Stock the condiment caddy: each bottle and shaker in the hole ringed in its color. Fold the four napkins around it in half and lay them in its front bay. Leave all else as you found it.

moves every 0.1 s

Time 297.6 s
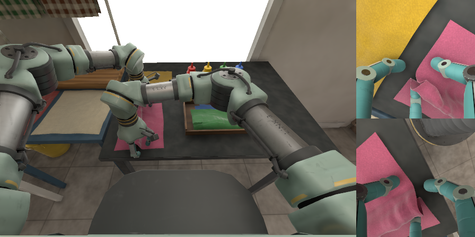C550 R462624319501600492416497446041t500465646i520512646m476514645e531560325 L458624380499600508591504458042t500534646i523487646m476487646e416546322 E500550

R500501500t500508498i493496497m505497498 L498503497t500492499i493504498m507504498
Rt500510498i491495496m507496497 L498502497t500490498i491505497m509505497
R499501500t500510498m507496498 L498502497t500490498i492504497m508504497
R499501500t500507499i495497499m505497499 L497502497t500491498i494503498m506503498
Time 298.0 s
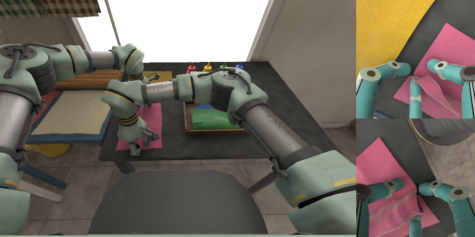C550 R462624319501600492416496446024t500473645i512507642m483510643e532560325 L458624380499600507591504458025t500528645i514492643m485491643e416545322 E500550

R499501500t500506499m504498499 L498501497t500492499i496502499m504502499
R500500500t500506499i497498499m503498499 L498501497i497502499m503502499
R500501500t500506499i497498499m503498499 L499501497t500494499i497502500m503502500
R500501501 L499501497t500494499i497502500
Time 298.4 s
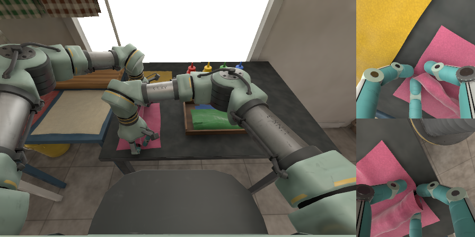C550 R462625320501600492416496446016t500477644i508505642m486508642e532560325 L458624379499600508591504458016t500523645i510494642m488493643e415545322 E500550

Rt500504499i497498500m503498500 L499501497t500494499m503502500
R500501501t500504499 L498501497t500495499i497502499m503502499
Rt500504500i498499500m502499500 L499501497t500495499i497502499m504502499
R500501501t500504500i498499500m502499500 L499501497t500495499i497502499
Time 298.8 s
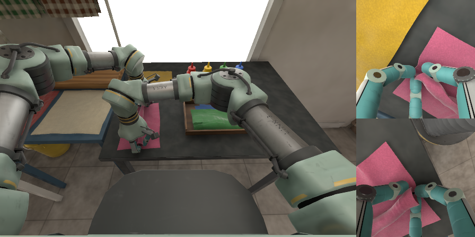C550 R462625321501600492416496446011t500480644i506504642m489507642e532560325 L458625378499600508591504458009t500518644i508496642m491495642e415545322 E500550

Rm502499500 L499501497i497501499
Rt500504499i497498499m502499499 Lt500496499i497501499m503501499
Rm503498499 L499501498i496501499m503502499
Ri497498499 Lm504502499
R499500499t500503500 Lt500497500i496502499
hold
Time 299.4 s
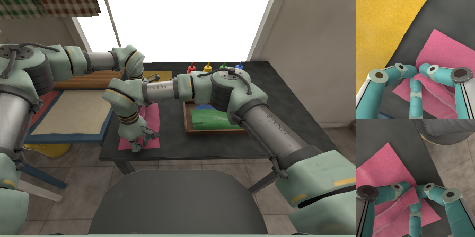C550 R462625321501600492416496446007t500483644i505502642m490505642e532560325 L458625378499600508591504458005t500515644i507497643m491496643e415545322 E500550

Rt500503500i497499499m503499499 Li495502498m505502498
Rt500504499m504499499 Lt500496499
Ri496499498 Lm506502498
Rt500504499i496498498 Li494502498
Ri495498498 Lt500496499
Rm504498498 Lm506502497
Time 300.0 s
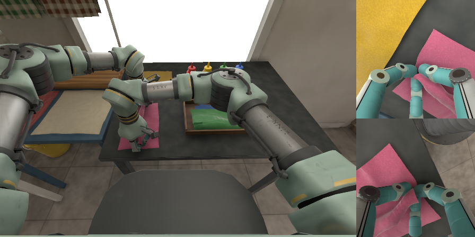C550 R462625321501600492416496446005t500484644i505502643m490505643e531560325 L458625378499600508591504458004t500514644i507498644m492497644e415545322 E500550

Rt500504499 Lt500496499i493502497m507502497
Rm505498498
Lt500496499
Ri495498498
Lt500495498
Rt500504499 L498501499i492502496m508503496
R500500498i494498497m506498498 L498500499
R500498498 L498498499
R500496498 L499496499
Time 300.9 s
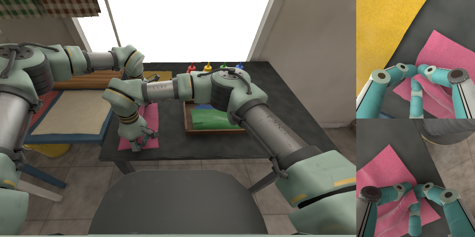C550 R462625321501600492416496446004t500485644i505501643m490504644e531560325 L458624378499600508591504458003t500512644i507498644m491497644e415545321 E500550

R500493498t500505498i493498497 L500493499
R501490499m506498497 L501490498
R502487499 L501487498
R502487499m507497497 L501486498
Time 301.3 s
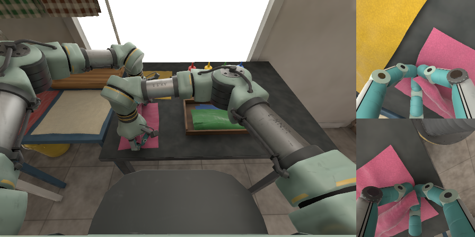C550 R462622321501600491416496446003t500487644i504501644m490504644e532558325 L458622378498600508591505458002t500511644i507498644m491497644e415543321 E500550

R501487499 L501487499
R501487499 L501487499
R501487499i493497496 L501487499
R501487499 L501487499
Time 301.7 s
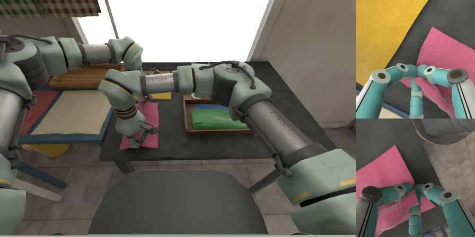C550 R462618321500600491416496446003t500487644i505501644m491504644e532555325 L458618378498600508591505458002t500511644i507498644m491497644e414541321 E500550

R501488499500500499500 L501488498
R501490499 L501490499
R500492499 L501492499
R501494499 L501494499
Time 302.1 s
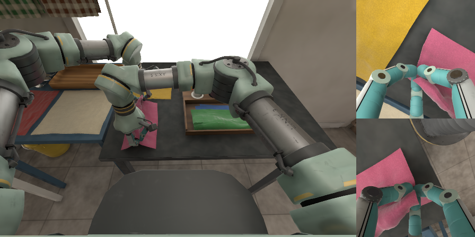C550 R462614321501600491416496446003t500487644i505501644m491504644e532553325 L458614378498600508591505458002t500511644i507498644m491497644e414539320 E500550

R501496499
hold
hold
R501497499 L502494499500500499500
R502493499 L503490499
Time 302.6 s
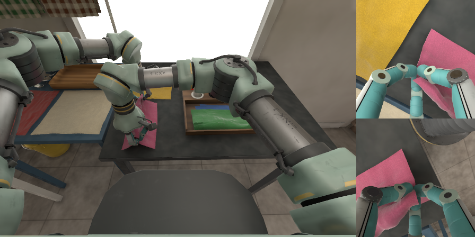C550 R462614321501600491416497446003t500487644i505501644m491504644e532552325 L458614378499600508591504458002t500511644i507498644m491497644e414538320 E500550

R503487499500499501500 L503484499500499499500
R505481500500498501500 L502480499
R506474500500498500500 L502473500500498500500
R508469500500498500500 L503468501500497500500
